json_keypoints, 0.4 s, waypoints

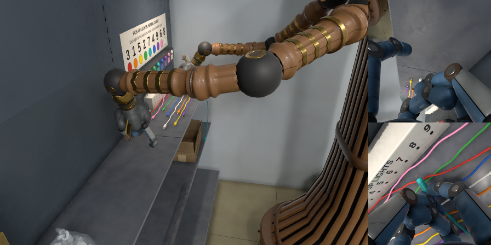R 835 -314 1031, 56 1 -83, -83 -1 -56, 0, tips 0 21 145, 8 -1 177, 0 -23 109, -13 0 179. L 796 376 1105, 0 -39 -92, 52 78 -34, 0, tips 0 -20 144, 54 0 179, 0 24 102, -54 0 179. Base. Camera 399 1190 1641, 24 -84 -48, -97 -24 -5
{"right": {"points": [768.0, -315.0, 1129.9, 843.7, -313.5, 1036.3, 827.2, -313.8, 1025.1], "thumb": [0.0, 21.1, 145.2], "index": [8.1, -1.2, 176.5], "middle": [0.0, -22.5, 109.5], "ring": [-12.7, -0.2, 179.0]}, "left": {"points": [795.7, 423.2, 1215.0, 801.2, 383.7, 1101.4, 790.7, 368.0, 1108.1], "thumb": [0.0, -20.2, 143.8], "index": [54.3, 0.0, 178.6], "middle": [0.5, 23.5, 101.8], "ring": [-54.4, 0.3, 178.7]}, "base": [0.0, 0.0, 0.000]}

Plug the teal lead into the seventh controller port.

{"right": {"points": [789.6, -313.3, 1122.5, 866.5, -311.8, 1029.8, 850.1, -312.1, 1018.3], "thumb": [0.0, 33.1, 128.6], "index": [-5.8, -0.9, 167.5], "middle": [0.0, -25.4, 112.4], "ring": [-0.3, -0.6, 172.1]}, "left": {"points": [795.6, 423.6, 1214.9, 801.1, 383.9, 1101.4, 790.6, 368.2, 1108.1], "thumb": [0.0, -25.5, 136.5], "index": [54.7, 0.0, 178.7], "middle": [0.4, 23.9, 106.2], "ring": [-54.8, 0.3, 178.8]}, "base": [-0.1, 0.2, 0.001]}
